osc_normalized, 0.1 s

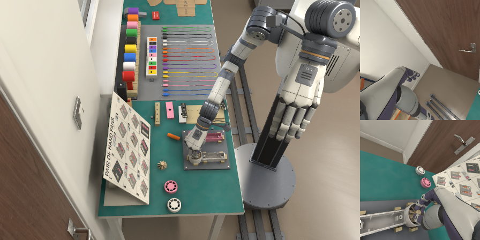R 367 -324 64, 1 0 -100, 99 -17 1, 6, tips 16 36 124, 23 55 125, 6 58 125, -11 43 56, -22 42 50. L 593 -66 759, 0 0 -100, -100 0 0, 96, tips 15 12 123, 21 -106 124, 4 -106 125, -13 -107 122, -28 -104 102. Base. Camera 1110 -101 1342, -55 -23 -80, -41 91 2

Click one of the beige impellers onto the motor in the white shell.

[0.000, 0.000, -0.003, 0.000, 0.000, 0.000, 1.00, 0.000, 0.000, 0.000, 0.000, 0.000, 0.000, 0.000, 0.000, 0.000, 0.000, 0.000, 0.000, 0.000, 0.000, 0.000, 0.000, 0.000, 0.000, 0.000, 0.000, 0.000, -1.00, 0.000, 0.000, 0.000, 0.000, 0.000, 0.000, 0.000, 0.000, 0.000, 0.000, 0.000, 0.000, 0.000, 0.000, 0.000, 0.000, 0.000, 0.000]
